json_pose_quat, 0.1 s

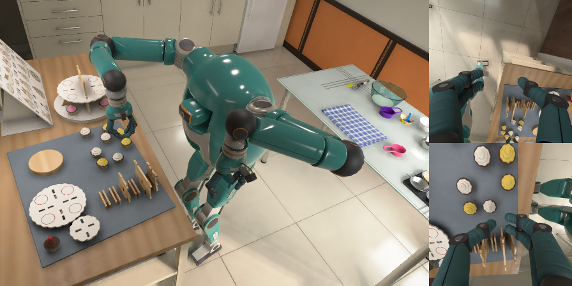R 394 -91 152, -5 0 -100, -100 6 5, 14, tips 0 -16 146, 12 15 146, -12 15 147. L 298 380 288, 1 1 -100, 100 1 1, 60, tips 0 39 145, 12 -38 146, -12 -37 146. Base. Camera 721 754 981, -50 -53 -69, -80 58 13
{"right": {"position": [0.394, -0.091, 0.152], "rotation": [0.020, 0.685, -0.728, -0.019], "gripper": 0.014, "thumb": [0.000, -0.016, 0.146], "index": [0.012, 0.015, 0.146], "middle": [-0.012, 0.015, 0.147]}, "left": {"position": [0.298, 0.380, 0.288], "rotation": [0.001, -0.705, -0.709, -0.005], "gripper": 0.060, "thumb": [0.000, 0.039, 0.145], "index": [0.012, -0.038, 0.146], "middle": [-0.012, -0.037, 0.146]}, "base": [0.000, 0.000, 0.000]}

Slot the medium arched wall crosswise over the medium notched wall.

{"right": {"position": [0.394, -0.035, 0.143], "rotation": [0.017, 0.689, -0.725, -0.019], "middle": [-0.012, 0.014, 0.147]}, "left": {"thumb": [0.000, 0.039, 0.146], "index": [0.012, -0.038, 0.147], "middle": [-0.012, -0.038, 0.146]}}
